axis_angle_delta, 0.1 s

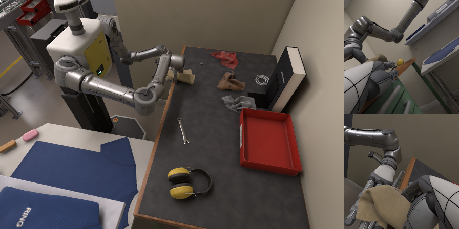R 532 175 938, -7 0 -100, 1 100 -1, 79, tips 11 3 134, 25 99 136, 6 98 135, -11 99 131. L 451 190 847, 15 -62 -77, -19 74 -64, 38, tips 31 -105 101, 29 -152 108, 4 -166 110, -19 -157 105. Base. Camera 727 -835 1820, -14 61 -78, 98 21 -1

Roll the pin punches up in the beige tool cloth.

right position: 0.1 0.0 -0.1; rotation: -0.98 0.04 -0.21 0.2; gripper: 7.9; thumb: 0.0 0.0 0.0; index: 0.0 0.0 0.0; middle: 0.0 0.0 0.0; ring: 0.0 0.0 -0.1
left position: 0.1 0.1 0.5; rotation: -0.02 -1.00 0.05 0.3; gripper: 3.8; thumb: 0.0 0.1 0.0; index: 0.0 -0.3 -0.4; middle: 0.0 0.1 -0.1; ring: 0.0 -0.1 -0.1
base: 0.0 0.0 0.0
